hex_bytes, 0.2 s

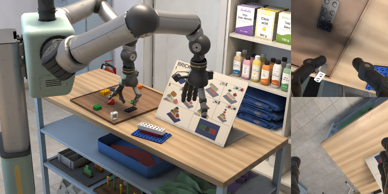R 192 692 1534, 0 100 0, -28 0 96, 126, tips 0 -75 145, 23 74 147, 0 74 147, -23 74 147. L -75 886 2010, 0 100 -1, 88 0 -48, 42, tips 0 31 145, 23 -99 132, 0 -29 147, -23 -98 133. Base. Camera 1835, 0 39 92, 100 -1 0

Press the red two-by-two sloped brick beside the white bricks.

8018087FD8008008000008008008008008008008008008008008008008707127F98108149E4AA4800800800800800800800800800800800800800800800
